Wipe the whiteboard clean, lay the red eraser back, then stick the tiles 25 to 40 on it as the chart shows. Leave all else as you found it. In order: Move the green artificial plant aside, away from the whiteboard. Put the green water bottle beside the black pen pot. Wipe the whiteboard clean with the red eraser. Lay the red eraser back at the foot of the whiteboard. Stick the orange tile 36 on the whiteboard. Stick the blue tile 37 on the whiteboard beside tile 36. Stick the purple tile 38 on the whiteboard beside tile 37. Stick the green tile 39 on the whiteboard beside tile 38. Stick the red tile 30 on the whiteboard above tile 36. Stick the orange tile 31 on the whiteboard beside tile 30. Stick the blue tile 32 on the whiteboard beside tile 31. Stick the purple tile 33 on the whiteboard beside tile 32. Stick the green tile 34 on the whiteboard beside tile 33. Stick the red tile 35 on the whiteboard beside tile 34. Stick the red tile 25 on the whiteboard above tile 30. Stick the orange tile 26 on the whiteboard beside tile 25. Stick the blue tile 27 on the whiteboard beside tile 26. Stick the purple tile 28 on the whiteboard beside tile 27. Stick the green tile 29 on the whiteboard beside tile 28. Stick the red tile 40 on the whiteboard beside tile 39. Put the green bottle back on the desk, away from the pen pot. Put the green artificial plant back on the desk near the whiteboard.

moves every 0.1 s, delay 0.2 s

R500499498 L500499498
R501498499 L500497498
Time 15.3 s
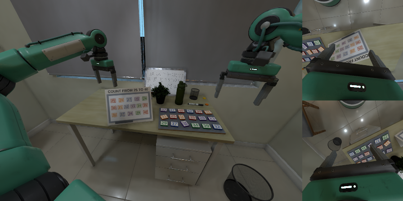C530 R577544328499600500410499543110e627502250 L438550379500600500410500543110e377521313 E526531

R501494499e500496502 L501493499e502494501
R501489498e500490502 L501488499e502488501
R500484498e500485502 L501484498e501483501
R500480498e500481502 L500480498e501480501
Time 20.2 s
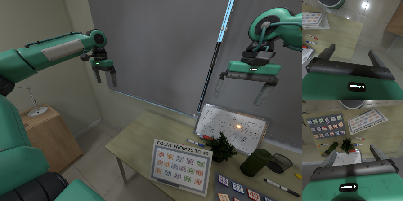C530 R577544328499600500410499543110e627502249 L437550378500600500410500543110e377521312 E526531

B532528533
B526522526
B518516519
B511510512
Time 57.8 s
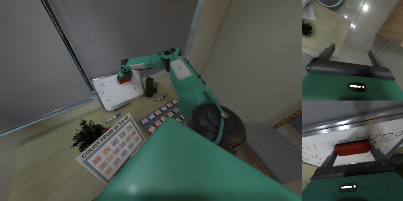C545 R436627449470587540580500560107e527552379 L337543200500600500438500422110e387515125 E450545

R534497526
R533500524
R526500519
R518500513
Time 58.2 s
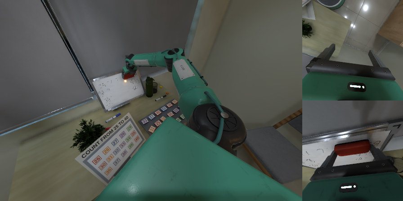C545 R448625459470587540580500560107e533554379 L337543200500600500438500422110e387515125 E450545

R511500508
R507506502
R508518494
R510529487
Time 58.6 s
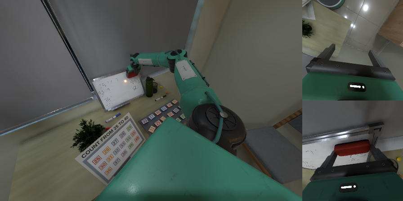C545 R453626463470587540580500560107e535555379 L337543200500600500438500422110e387515126 E450545

R512534484
R511536484
R512537483
R509533484
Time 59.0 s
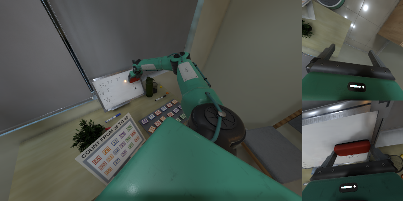C545 R458639457470587540580500560107e541559379 L337543200500600500438500422110e387515126 E450545

R504525486
R499520487
R498520485
R500524484
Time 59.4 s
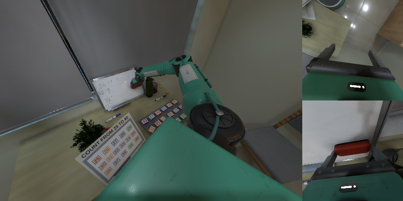C545 R460651451470587540580500560107e544562379 L337543200500600500438500422110e387515126 E450545

R504528484
R506528486
R506524488
R504518491
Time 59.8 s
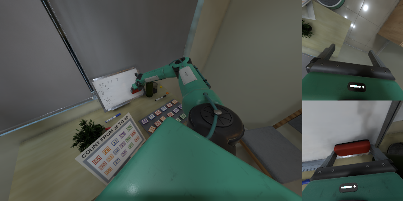C545 R462662444470587540580500560107e545565379 L337543200500600500438500422110e387515126 E450545

R502511494
R501506497
R500503499500500500500
hold
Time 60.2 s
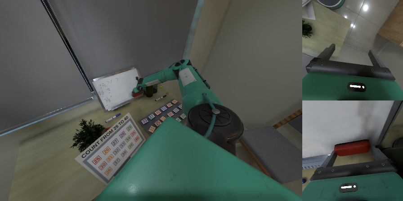C545 R463667441470587540580500560107e545567378 L337543200500600500438500422110e387515126 E450545

hold
R498500499
R494500497
R487499492
R480499487
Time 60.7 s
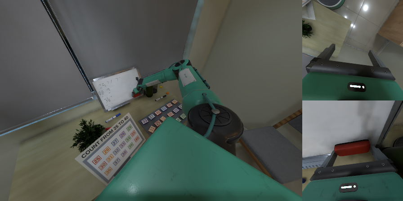C545 R463667440470587540580500560107e545567378 L337543200500600500438500422110e387515125 E450545

R472499481
R464499475
R459499472
R458499471
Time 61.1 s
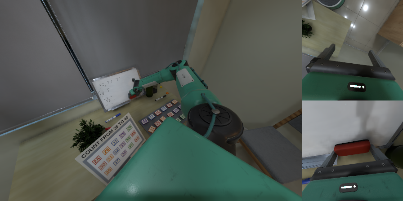C545 R452667432470587540580500560107e539568378 L337543200500600500438500422110e387515125 E450545

R458499471
R458498472
R458498472
R459499472
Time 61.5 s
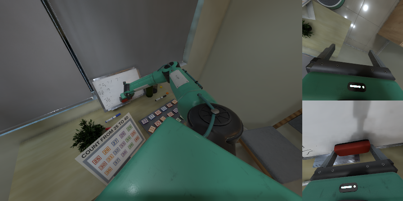C545 R434667419470587540580500560107e527571377 L337543200500600500438500422110e387515125 E450545

R459500472
R459499472
R464499475
R472500481
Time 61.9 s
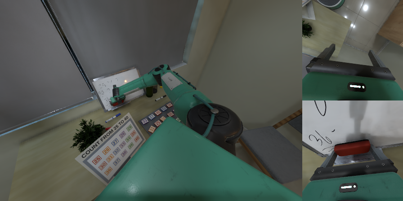C545 R417667406470587540580500560107e514574374 L337543200500600500438500422110e387515126 E450545

R481500488
R489499493
R492491501
R491478510
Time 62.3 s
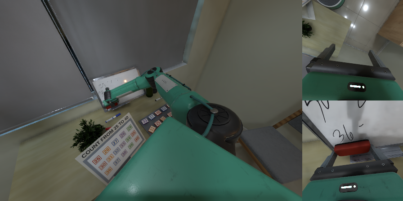C545 R408667400470587540580500560107e506576372 L337543200500600500438500422110e387515126 E450545

R487464517
R485458520
R484456521
R484455521
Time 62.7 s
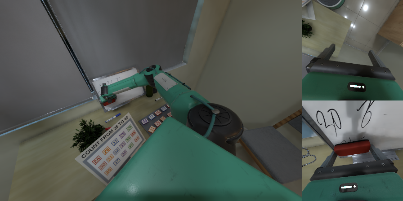C545 R403654405470587540580500560107e504570372 L337543200500600500438500422110e387515125 E450545

R484454522
R484454522
R486459519
R489468514
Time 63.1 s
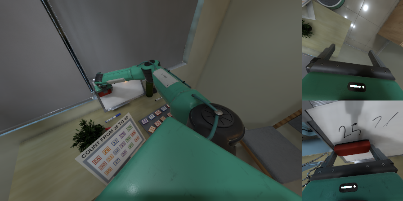C545 R397636414470587540580500560107e500563371 L337543200500600500438500422110e387515125 E450545

R492478510
R495486506
R505493509
R521497517
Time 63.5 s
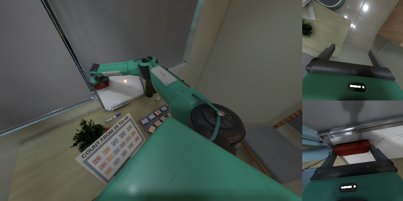C545 R393626419470587540580500560107e497560370 L337543200500600500438500422110e387515125 E450545

R537499527
R545500532
R548500534
R547501534
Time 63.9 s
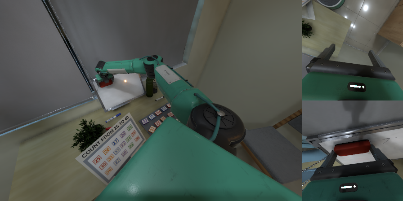C545 R406625429470587540580500560107e508560374 L337543200500600500438500422110e388515125 E450545

R542501530
R533501524
R522500516
R514500511
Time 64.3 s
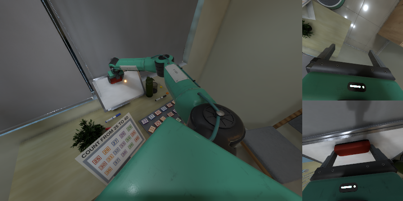C545 R422625441470587540580501560107e520560377 L337543200500600500438500422110e387515125 E450545

R508501507
hold
R502501502
hold
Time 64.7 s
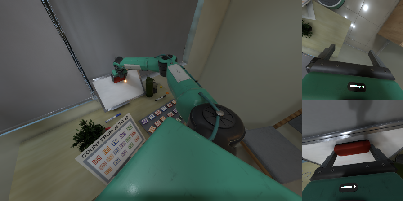C545 R426625444470587540580500560107e523560378 L337543200500600500438500422110e387515126 E450545

hold
hold
hold
R502499500
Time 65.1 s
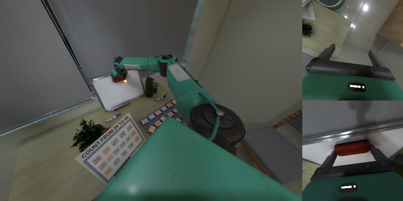C545 R426625443470587540580500560107e523560378 L337543200500600500438500422110e387515126 E450545

R504498498
R508493489
R512487479
R516481469
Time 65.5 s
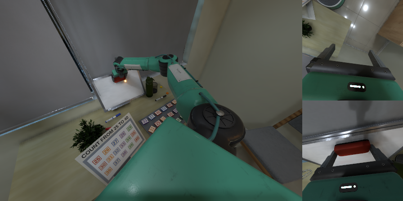C545 R427624441470587540580500560107e526559378 L337543199500600499438500422110e388515125 E450545

R518478462499500500500
R518477460
R516479462
R512484472
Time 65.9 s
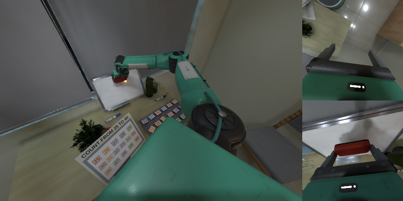C545 R434616427470587540580501559107e539555379 L337543199500600500438500422110e387515125 E450545

R508490482
R504495491
hold
hold
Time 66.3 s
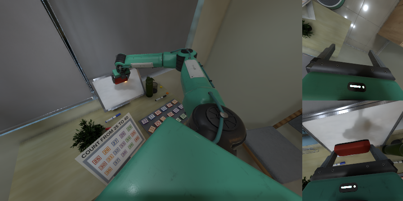C545 R438611418470587540580501560107e545553379 L337543200500600500438500422110e387515125 E450545

hold
hold
hold
hold
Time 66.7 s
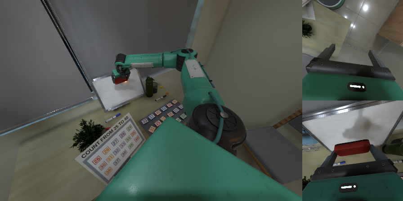C545 R438611418470587539580501560107e545553379 L337543200500600500438500422110e387515125 E450545

hold
hold
hold
hold
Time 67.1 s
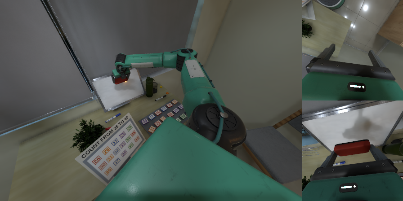C545 R438611418470587539580501560107e545553379 L337543200500600500438500422110e387515125 E450545

hold
hold
hold
hold
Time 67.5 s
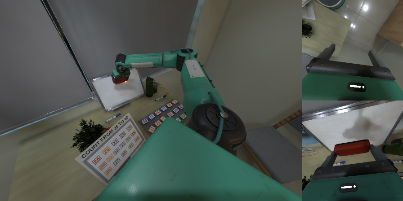C545 R438611418470587539580501560107e545553379 L337543200500600500438500422110e387515125 E450545

hold
hold
hold
hold
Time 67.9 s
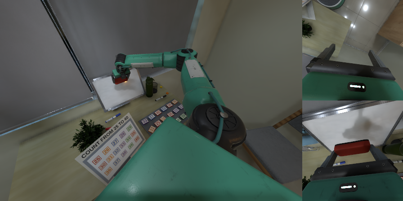C545 R438611418470587539580501560107e545553379 L337543200500600500438500422110e387515125 E450545

hold
hold
hold
hold
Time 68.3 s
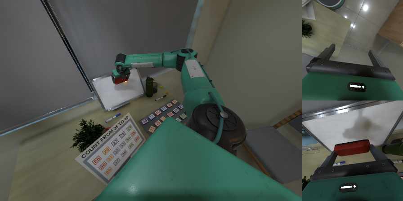C545 R438611418470587539580501560107e545553379 L337543200500600500438500422110e387515125 E450545

R502499496501497498500
R503500493502491495500
R503504491503483491500
R501509490503476487500e492496501 Le499499502
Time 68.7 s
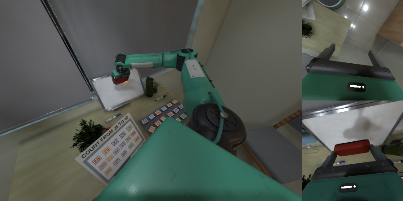C545 R438611417471587539576497564107e546553379 L337543200500600500438500422110e387515125 E450545

R498514490504468484500e487497501
R496516491505463482500e484499501
R496518491504461482500e482501501
R496518492504461483500e481503501
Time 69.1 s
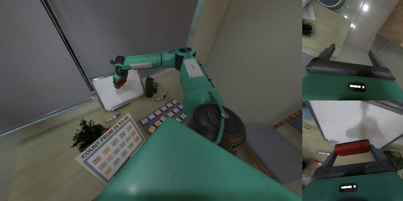C545 R438617413475591533537478590107e542552379 L337543200500600500438500422110e387515125 E450545

R496519492503460484500e482502500
R495519493502460485500
R495519493502459486500
R495520493501459487500
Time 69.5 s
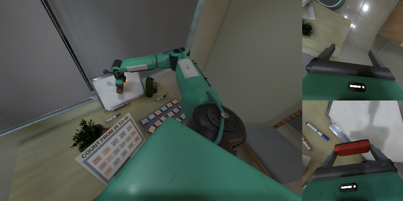C545 R435625410481595524474471592107e535552379 L337543199500600500438500422110e387515125 E450545

R495520493501459487500
R495520493500458488500
R495521493499458490500
R495522493499458491500
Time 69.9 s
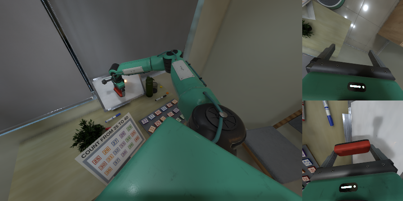C545 R433635407488598516420481557107e527556378 L337543200500600500438500422110e388515125 E450545

R494522494499458491500
R494523495498458492500e475511495
R493525495497458493500
R494528496496459494500
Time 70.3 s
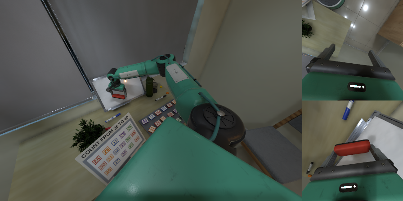C545 R430646404494600507400494498107e519561377 L337543199500600500438500422110e388515125 E450545

R494531497496465495500
R494529499497472497500
R496523501499482499500
R498515502500492500500
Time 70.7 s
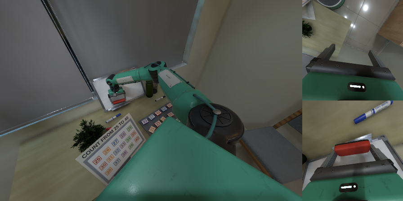C545 R427660403499600500415499448107e509570373 L337544199500600500438500422110e388516125 E450545

R500507501
hold
R501499499500500500500
hold
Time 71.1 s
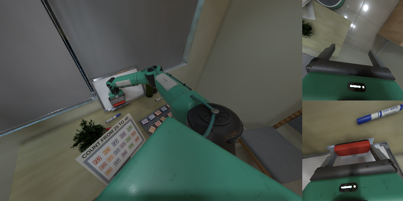C545 R426664404500600500419500442107e506573372 L337544199500600500438500422110e388516125 E450545

R501500500
R501502500500499500500
R500504500
R500509501
R499512503
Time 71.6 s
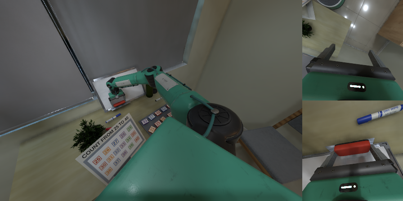C545 R426665404500600499419500441107e505574371 L337544199500600500438500422110e388516125 E450545

R500511502
R500508501
R501505500500499500500
R501502500500499500510
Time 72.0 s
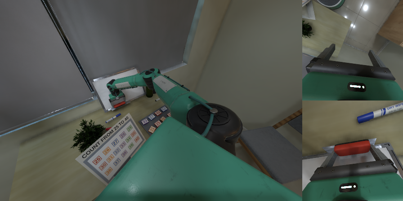C545 R425670405500600499419500441107e503577369 L337544199500600500438500422110e388516125 E450545

hold
hold
hold
hold
